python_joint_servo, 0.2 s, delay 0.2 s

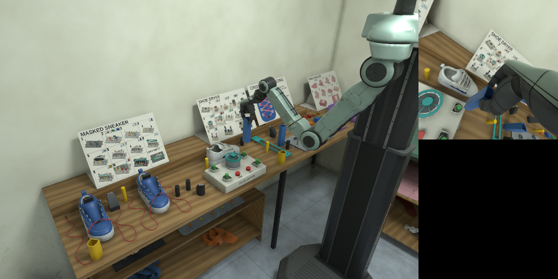R joints 83 24 108 -9 -95 9, 137 -603 298, -2 0 -100, -11 -99 1, 20, tips 21 29 149, 20 81 150, 8 54 76, -14 51 67. Torso joints 772. Base. Camera 1203 420 952, -54 -70 -47, -79 62 -1
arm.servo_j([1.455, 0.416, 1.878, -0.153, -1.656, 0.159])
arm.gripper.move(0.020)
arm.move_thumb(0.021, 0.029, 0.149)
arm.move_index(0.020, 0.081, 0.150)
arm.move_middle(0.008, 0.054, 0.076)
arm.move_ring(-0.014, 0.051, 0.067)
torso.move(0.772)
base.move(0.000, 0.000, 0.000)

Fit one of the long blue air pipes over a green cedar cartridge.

arm.servo_j([1.433, 0.348, 1.821, -0.097, -1.521, 0.110])
arm.gripper.move(0.005)
arm.move_thumb(0.022, 0.049, 0.144)
arm.move_index(0.023, 0.061, 0.144)
arm.move_middle(0.008, 0.055, 0.076)
arm.move_ring(-0.014, 0.051, 0.068)
